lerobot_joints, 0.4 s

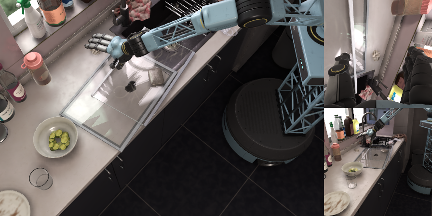R joints -22 62 -24 72 -29 17 68, 1043 38 983, 61 -32 -72, 66 -30 69, 152, tips 0 -92 176, 30 90 178, 0 90 178, -30 90 178. Torso joints 599. Camera 825 953 2289, -3 -44 -90, -100 0 3
{"j1.pos": -22.3, "j2.pos": 61.7, "j3.pos": -23.9, "j4.pos": 72.4, "j5.pos": -29.4, "j6.pos": 16.9, "j7.pos": 68.3, "grip.pos": 100, "thumb_x.pos": 0.0, "thumb_y.pos": -92.4, "thumb_z.pos": 176.0, "index_x.pos": 30.3, "index_y.pos": 90.2, "index_z.pos": 178.2, "middle_x.pos": 0.0, "middle_y.pos": 90.2, "middle_z.pos": 178.2, "ring_x.pos": -30.3, "ring_y.pos": 90.2, "ring_z.pos": 178.2, "t1.pos": 598.5}

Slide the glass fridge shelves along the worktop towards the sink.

{"j1.pos": -21.2, "j2.pos": 68.8, "j3.pos": -28.7, "j4.pos": 63.7, "j5.pos": -16.5, "j6.pos": 12.1, "j7.pos": 88.0, "grip.pos": 100, "thumb_x.pos": 0.0, "thumb_y.pos": -92.3, "thumb_z.pos": 176.1, "index_x.pos": 30.3, "index_y.pos": 90.1, "index_z.pos": 178.2, "middle_x.pos": 0.0, "middle_y.pos": 90.1, "middle_z.pos": 178.2, "ring_x.pos": -30.3, "ring_y.pos": 90.1, "ring_z.pos": 178.2, "t1.pos": 598.5}
